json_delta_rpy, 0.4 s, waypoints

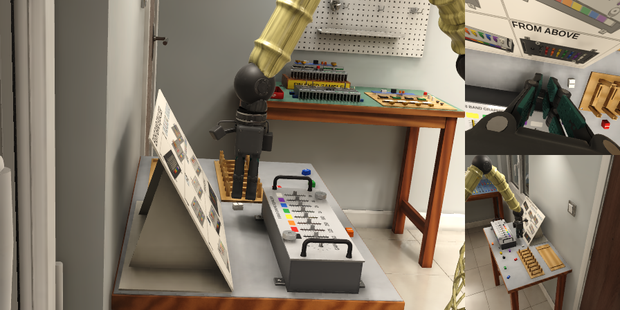R 606 -580 67, 2 -1 -100, -88 -48 -1, 13. Camera 1751 52 517, -83 -48 -28, -52 85 7

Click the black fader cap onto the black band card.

{"arm": {"position": {"x": 53.3, "y": 93.4, "z": 36.4}, "rotation": {"roll": 0.3, "pitch": -4.3, "yaw": 3.0}, "grip": 0.00}}
